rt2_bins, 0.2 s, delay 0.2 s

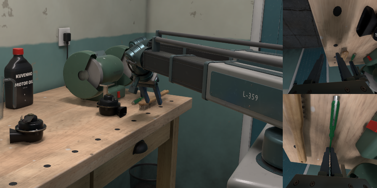R 755 -652 899, 4 -36 -93, 99 11 0, 3. L 606 -425 937, 0 -63 -78, 100 0 0, 40. Camera 13 922 1289, 42 -88 -22, -90 -44 4

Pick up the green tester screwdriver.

0 128 128 139 128 128 128 254 128 127 139 128 128 128 129
